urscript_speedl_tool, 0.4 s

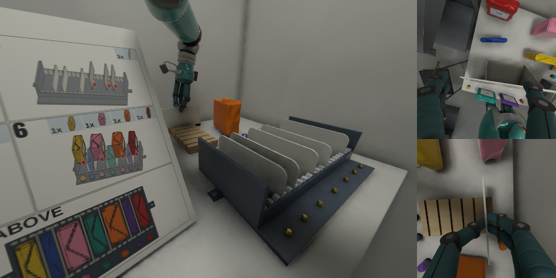R -103 104 518, -19 98 -9, -52 -3 85, 0, tips 0 -8 145, 12 6 146, -12 7 146. L -404 -155 73, 0 100 0, 71 0 71, 126, tips 0 75 145, 12 -74 147, -12 -74 147. Base. Head -45 24. Camera 202, 0 41 91, 100 0 0

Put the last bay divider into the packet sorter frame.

speedl(in_tool([0.038, -0.005, -0.196, 0.00, 0.00, 0.00]), a=5) # right
rq_move(255) # right
set_thumb([0.000, 0.019, -0.014]) # right
set_index([0.000, -0.017, -0.009]) # right
set_middle([0.000, -0.016, -0.009]) # right
speedl(in_tool([0.000, 0.000, 0.000, 0.00, 0.00, 0.00]), a=5) # left
rq_move(0) # left
set_thumb([0.000, 0.000, 0.000]) # left
set_index([0.000, 0.000, 0.000]) # left
set_middle([0.000, 0.000, 0.000]) # left
set_base([0.000, 0.000, 0.000])
set_head([0.00, 0.00])
